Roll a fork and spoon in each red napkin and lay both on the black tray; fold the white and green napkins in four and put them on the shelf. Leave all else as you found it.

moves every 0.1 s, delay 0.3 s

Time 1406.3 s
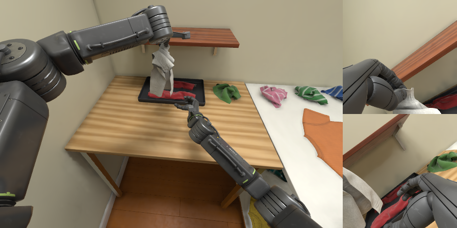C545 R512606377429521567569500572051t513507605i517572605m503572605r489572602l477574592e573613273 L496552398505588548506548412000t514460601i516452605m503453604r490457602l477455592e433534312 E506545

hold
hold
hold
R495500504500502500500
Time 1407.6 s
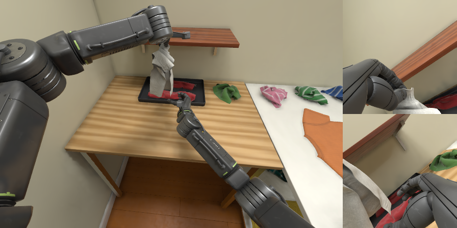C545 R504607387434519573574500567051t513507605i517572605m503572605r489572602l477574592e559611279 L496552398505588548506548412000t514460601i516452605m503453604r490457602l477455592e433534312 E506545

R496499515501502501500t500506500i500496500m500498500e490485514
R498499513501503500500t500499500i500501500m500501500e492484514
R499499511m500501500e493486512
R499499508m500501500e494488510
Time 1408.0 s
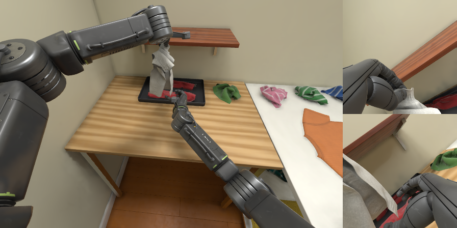C545 R502607393437518576577500564048t513509605i517570605m503570605r489572602l477573592e552607283 L496552398505588548506548412000t514460601i516452605m503453604r490457602l477455592e433534312 E506545

Re496492507
hold
R501499499
hold
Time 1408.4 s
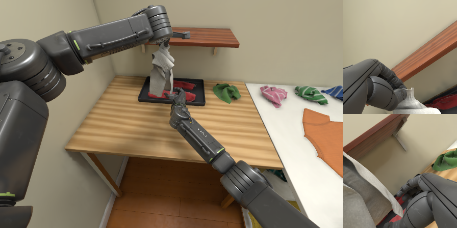C545 R501608398439517577578500562049t513509605i517571605m503571605r489571602l477573592e550602287 L496552398505588548506548412000t514460601i516452605m503453604r490457602l477455592e433534311 E506545

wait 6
Rt500501500i500499500m500499500r500498500l500498500
Rt501511499i500494500m500497500
Rt500502500i500498500m500499500
Rt501513498i500492499m500495499
Rt499498500i500499500m500498500r500498500l500498500
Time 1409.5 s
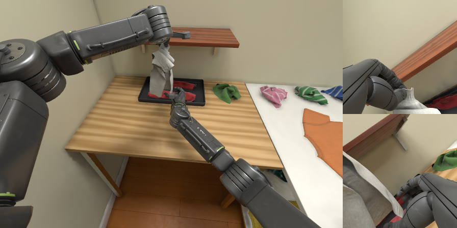C545 R501608398439518577578500562046t513511605i517569605m503570605r489570602l477571592e550602287 L496552398505588548506548412000t514460601i516452605m503453604r490457602l477455592e433534311 E506545

Rm500498500e501497503
R501498498t499497500i500500501m500497500r500495500l500496500
Rt500506499i500497500m500499500e504494505
Rt500501500i500498500m500498500r500498500
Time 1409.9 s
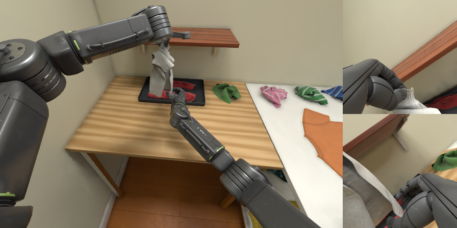C545 R501608398439518577578500562038t513515604i517565605m503567605r489568602l477569592e550602288 L496552398505588548506548412000t514460601i516452605m503453604r490457602l477455592e433534311 E506545

R501499499t501506499i500496499m500498500r500499500
Rt500497500i500501500m500499500
Ri500501500
Rt500498500i500501500m500499500r500496500l500496500
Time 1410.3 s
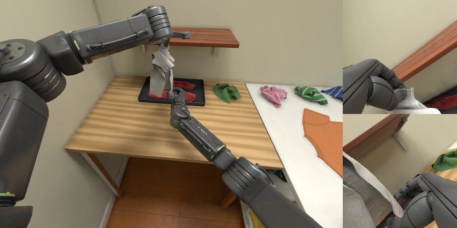C545 R501608398439517577579500562034t513517604i517563605m503564605r489565602l477567592e551601288 L496552398505588548506548412000t514460601i516452605m503453604r490457602l477455592e433534311 E506545

Rt500507500i500496500m500498500e502496504
Rt500501500i500498500r500498500l500499500
Rt500505500i500497500r500499500l500499500
Rt501515496i500492498m500495499
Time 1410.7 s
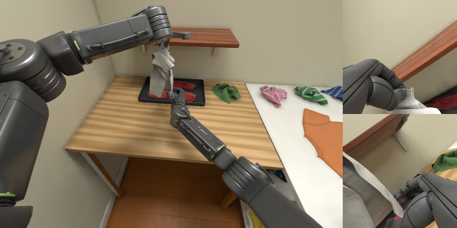C545 R501608398439518577578500562033t513517604i517562605m503563605r489562602l476564592e552601289 L496552398505588548506548412000t514460601i516452605m503453604r490457602l477455592e433534311 E506545

Rt500502500i500498500m500499500
Rt501509498i500495499m500497499r500494500l500494500
Rt499494502i500501501m500497501r500496500l500496500
Rt500504500i500498500m500498500r500495500l501495500
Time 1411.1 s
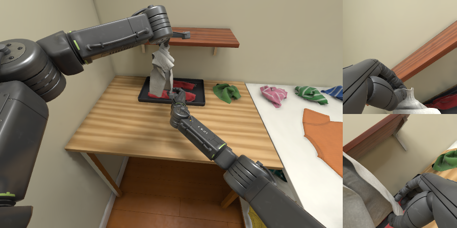C545 R501607398439517577578500562017t513528602i517556604m503560604r489561602l476563592e552600289 L496552398505588548506548412000t514460601i516452605m503453604r490457602l477455592e433534311 E506545

Rt501514495i500492498m500496499r500497500l501496500
Rt503525490i500486496m500493498
Ri500488496m500493498r500497500l500497500
Ri500492497m500494498r500496500l500497500
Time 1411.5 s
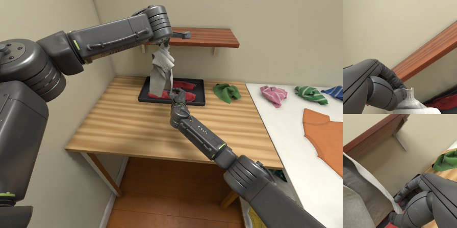C545 R501607398439518577578500562012t513530602i517554604m503557604r489555602l477557592e552600289 L496552398505588548506548412000t514460601i516452605m503453604r490457602l477455592e433534311 E506545

Rt502511495i499490497m500496499r500496500l500496500
Rt502511495i499489497r500496500
Rm500498500l500497500
Rt502513494i499487496m500497500r500497500l500497500
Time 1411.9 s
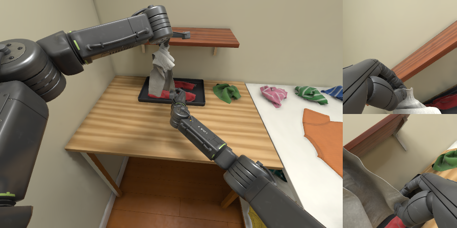C545 R501607398439518577578500562000t514542599i518550603m503549602r489551602l477553592e552600289 L496552398505588548506548412000t514460601i516452605m503453604r490457602l477455592e433534311 E506545

Ri499487495m500496499
Rt502514493i499486495r500498500l500498500
Rt503515492m501495499r500498500l500498500
Ri500485494r500498500
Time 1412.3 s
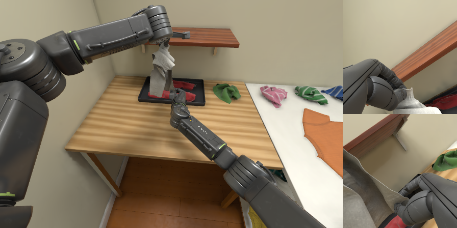C545 R501607398439518577578500562000t513542600i517549605m503549603r489548602l477550592e552600289 L496552398505588548506548412000t514460601i516452605m503453604r490457602l477455592e433534311 E506545

Rr500498500l500498500
Rm500495498
Ri499485494r500499500
Rt502516492
Rt502516491m500495498
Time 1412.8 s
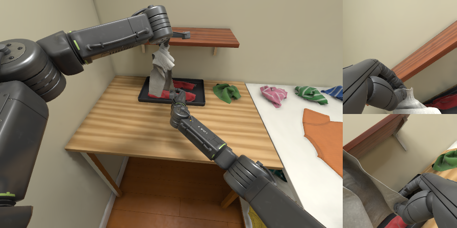C545 R501607398439518577578500562000t514542600i518549605m504548604r489545602l477547592e552600289 L496552398505588548506548412000t514460601i516452605m503453604r490457602l477455592e433534311 E506545

Ri498484494r500499500l500499500
Rt502516491
Rm501495498r500499500
Ri501483493m501495498r500499500l500499500
Rt503517490
Rr500499500
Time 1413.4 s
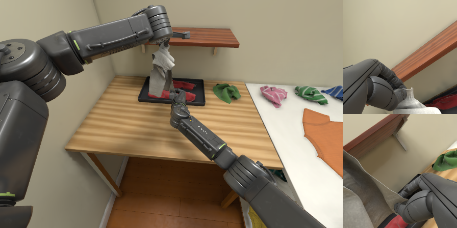C545 R501607398439518577578500562000t513542600i516549605m503546604r489544602l477546592e552600289 L496552398505588548506548412000t514460601i516452605m503453604r490457602l477455592e433534311 E506545

Rt502517490m500494497l500499500
hold
hold
hold
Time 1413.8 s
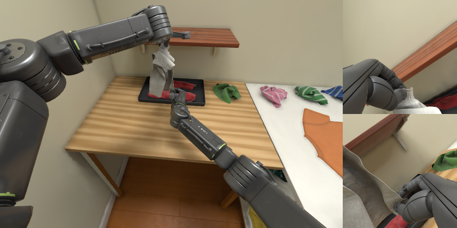C545 R501607398439518577578500562000t515544600i521547605m504545604r489543602l477544592e552600289 L496552398505588548506548412000t514460601i516452605m503453604r490457602l477455592e433534311 E506545

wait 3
R506497497499498499500 L500499498
R512494495498496496500 L499500497
R519492494497494494500 L498500496499501500500
R522491493496492492500 L498500495
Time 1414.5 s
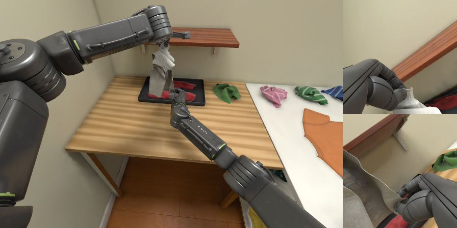C545 R501607398439518577578500562000t515544600i521547605m503545603r489543602l477544592e553600289 L496552398505588548506548412000t514460601i516452605m503453604r490457602l477455592e433534311 E506545

R526490493495490491500 L498499495
R528489492495489490500e545483504 L497500495499502500500
R530488491495489489500e547477504 L497500495e495498498
R531488491495488488500 L496500495499502499500
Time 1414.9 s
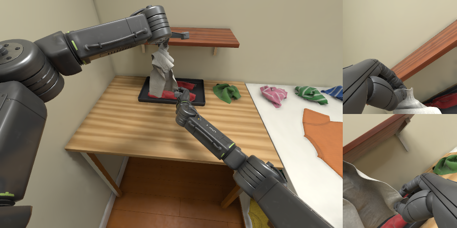C545 R507606397435525572574497568000t515544600i521548605m503545603r489543602l477544592e564599289 L495553397506588547505547412000t514460601i516452605m503453604r490457602l477455592e432534311 E506545

R531487491495488487500 L496500494
R530486491496488486500 L495500494500502500500
R529485490496489486500 L495500494499502500500
R527485490497489486500 L494500494499502500500
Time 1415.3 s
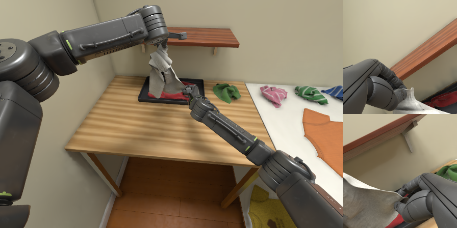C545 R515603394431537562565493576000t515544600i521548605m503545603r489543602l477544592e577594290 L494553396507588546504546411000t514460601i516452605m503453604r490457602l477455592e430534310 E506545

R524485491497490486500 L495501494499502500500
R521484492498491486500t501515492 L495501494
R518483492498493486500e518464501 L494501495499502500500
R516481492498493486500 L494501494499502500500
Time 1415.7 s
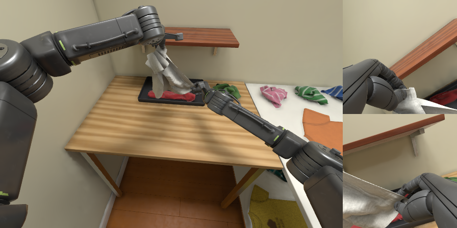C545 R526598391431551551552487584000t515545599i521548606m503545603r489543602l477544592e590583289 L492553394508589545502545411000t514460601i516452605m503453604r490457602l477455592e427534310 E506545

R514478492499494485500r500499500 L493501494499502500500
R513475491499494484500 L493502493500502500500
R512471491500495484500l500499500 L493502493500503500500
R512469491501495483500 L492503493499503500500
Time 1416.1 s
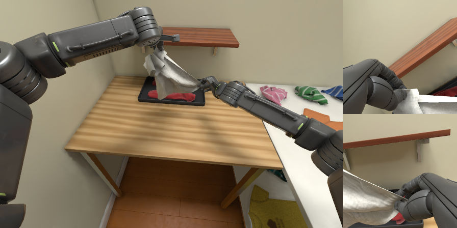C545 R533592388437565542540480590000t515546600i522548606m503545604r489543602l477544592e599568288 L490554393509589544500544410000t514460601i516452605m503453604r490457602l477455592e423535309 E506545

R510467491502495483500 L491503493499503500500
R510467491502496483500 L492503493499502500500
R509467491502497484500 L492503493499502500500
R509467491502497484500e502473498 L492504493499502500500
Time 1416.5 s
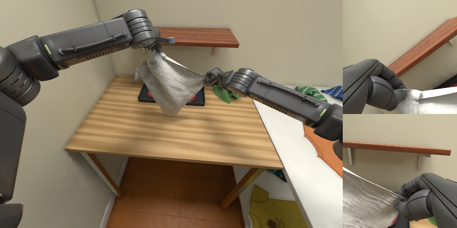C545 R538583385448576539529473592000t515546600i522548606m503545604r489542602l476543592e602558288 L488555391511590543497544410000t514460601i516452605m503453604r490457602l477455592e419536307 E506545

R509468491503498485500e502475497 L492504493499503500500
R508470492503498486500e501476497 L492504494
R508473493503499488500 L493503495499502500500
R507476494503499490500 L493503495m501507497
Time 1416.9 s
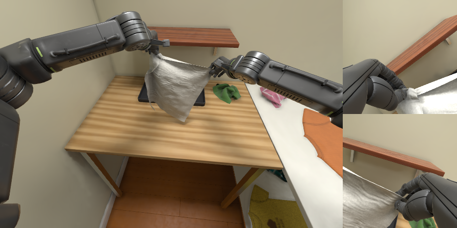C545 R541572382462584540519465592000t515547599i522549606m503545604r489542602l476543592e604549286 L486557389512590542494543410000t514460601i517452605m503453604r489457602l477455592e416537306 E506545

R507480494503500491500i494482492 L493502496499501501500
R506484495502500493500 L494502497500501501500l499501500
R505490497 L495501498
Ri498480492
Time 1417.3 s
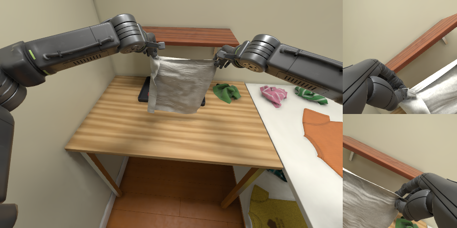C545 R543564381473587542513460591000t515547599i522549606m503545604r489542602l476543592e604544286 L484558387513590541492542410000t514459601i517452605m503452605r489457602l477455592e414537305 E506545

R504498499m501495498
hold
hold
Rt503514491
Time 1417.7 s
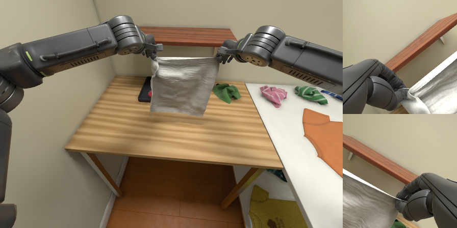C545 R544560380478588543509458590000t513547599i516551606m503545603r489542602l476543592e604541285 L484558386514590541490542410000t514459601i517452605m504452606r490457602l477456592e413538305 E506545

Ri500478491r500499500
hold
hold
Ri495479491
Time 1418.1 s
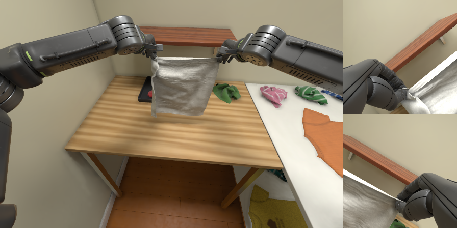C545 R544560380478588543509458590000t513547600i516551607m503544604r489542602l476543592e604541285 L484558386514590541490542410000t514459601i517452605m504452606r490457602l476456592e412538305 E506545

hold
hold
hold
hold
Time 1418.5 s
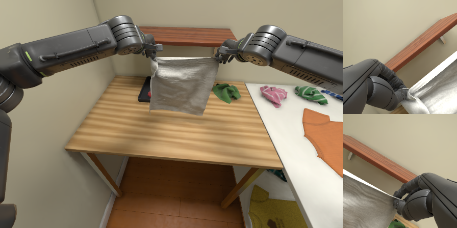C545 R545560380478588543509458590000t517547600i522551607m504541602r489541602l476543592e605541285 L484558386514590541490542410000t514459601i517452605m504452605r490457602l476456592e412538305 E506545

hold
hold
hold
hold
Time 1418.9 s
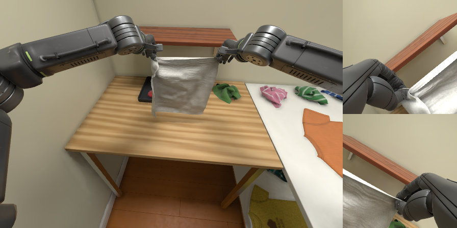C545 R545560380478588543509458590000t514547600i518551607m504541602r489541602l476543592e604541285 L484558386514590541490542410000t514459601i517452605m504452606r490457602l476456592e412538305 E506545

hold
hold
hold
hold
